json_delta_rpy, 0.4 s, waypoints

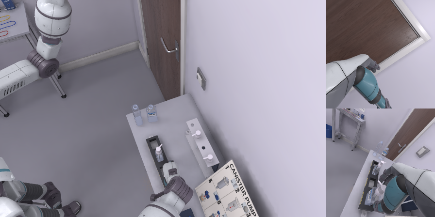R 563 -478 139, 1 -1 -100, 57 82 0, 58, tips 21 19 153, 34 97 155, 9 97 154. L 820 49 770, 30 -96 -1, -96 -30 -2, 119, tips 21 14 152, 30 -130 154, 6 -130 154. Camera 312 -803 1458, 31 41 -86, 75 -66 -5

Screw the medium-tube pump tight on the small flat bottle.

{"right": {"position": {"x": 1.7, "y": 1.3, "z": -1.0}, "rotation": {"roll": 0.2, "pitch": 0.5, "yaw": 43.2}, "thumb": {"thumb_x": 0.1, "thumb_y": -0.6, "thumb_z": 0.0}, "index": {"index_x": 0.6, "index_y": -0.3, "index_z": -0.2}, "middle": {"middle_x": 0.0, "middle_y": 1.0, "middle_z": -0.3}}, "left": {"position": {"x": 1.2, "y": 0.1, "z": -1.0}, "rotation": {"roll": 0.0, "pitch": 0.1, "yaw": 0.0}, "thumb": {"thumb_x": -0.1, "thumb_y": 0.0, "thumb_z": 0.0}}}
